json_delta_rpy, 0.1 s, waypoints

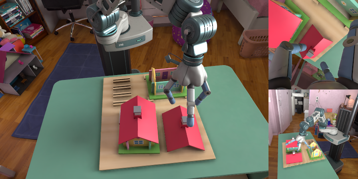R 676 77 166, 20 -10 -97, 43 90 0, 67, tips 0 -40 157, 124 0 138, 0 46 158, -124 0 138. Camera 970 -201 683, -61 19 -77, 35 94 -5

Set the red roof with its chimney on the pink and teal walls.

{"arm": {"position": {"x": 43.9, "y": -11.0, "z": -15.0}, "rotation": {"roll": -1.0, "pitch": -2.3, "yaw": 5.6}, "grip": 0.32, "thumb": {"thumb_x": 0.0, "thumb_y": 6.9, "thumb_z": 0.0}, "index": {"index_x": -0.3, "index_y": 0.0, "index_z": 0.4}, "middle": {"middle_x": 0.0, "middle_y": -9.1, "middle_z": 0.0}, "ring": {"ring_x": 0.3, "ring_y": 0.0, "ring_z": 0.3}}}
